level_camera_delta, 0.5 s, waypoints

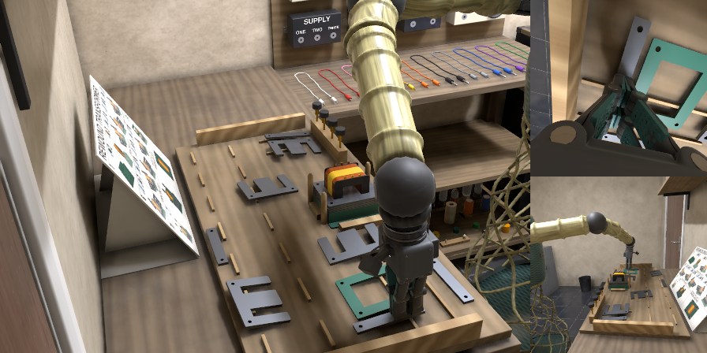R 196 678 721, 9 100 2, -27 1 96, 0. Camera 728, -3 51 86, 100 5 0

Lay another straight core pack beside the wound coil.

R504504486500503500501
